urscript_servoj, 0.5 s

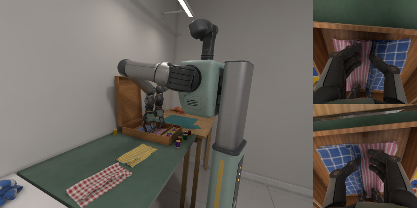R joints 101 29 -123 106 -61 2 -28, 491 -154 42, 0 0 -100, -97 -23 0, 19, tips 0 -19 145, 23 16 147, 0 18 146, -23 16 146. L joints 100 7 -120 102 -60 4 17, 451 1 41, -1 0 -100, 97 23 -1, 18, tips 0 19 145, 23 -16 146, 0 -17 147, -23 -16 146. Torso joints 731. Base. Camera -284 818 437, 63 -76 -16, -77 -64 5
servoj([1.7631, 0.5049, -2.1449, 1.8505, -1.0621, 0.0273, -0.4933]) # right
rq_move(217) # right
set_thumb([0.000, -0.019, 0.145]) # right
set_index([0.023, 0.016, 0.147]) # right
set_middle([0.000, 0.018, 0.146]) # right
set_ring([-0.023, 0.016, 0.146]) # right
servoj([1.7416, 0.1178, -2.0858, 1.7744, -1.0492, 0.0716, 0.2934]) # left
rq_move(218) # left
set_thumb([0.000, 0.019, 0.145]) # left
set_index([0.023, -0.016, 0.146]) # left
set_middle([0.000, -0.017, 0.147]) # left
set_ring([-0.023, -0.016, 0.146]) # left
set_torso([0.731])
set_base([0.000, 0.000, 0.0000])

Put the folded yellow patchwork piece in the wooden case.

servoj([1.7800, 0.5157, -2.1361, 1.8762, -1.0762, 0.0332, -0.4805]) # right
rq_move(194) # right
set_thumb([0.000, -0.025, 0.145]) # right
set_index([0.023, 0.023, 0.147]) # right
set_middle([0.000, 0.022, 0.146]) # right
set_ring([-0.023, 0.023, 0.146]) # right
servoj([1.7557, 0.1236, -2.0714, 1.7953, -1.0620, 0.0784, 0.3073]) # left
rq_move(193) # left
set_thumb([0.000, 0.025, 0.145]) # left
set_index([0.023, -0.023, 0.146]) # left
set_middle([0.000, -0.024, 0.147]) # left
set_ring([-0.023, -0.023, 0.146]) # left
set_base([0.000, 0.000, -0.0002])
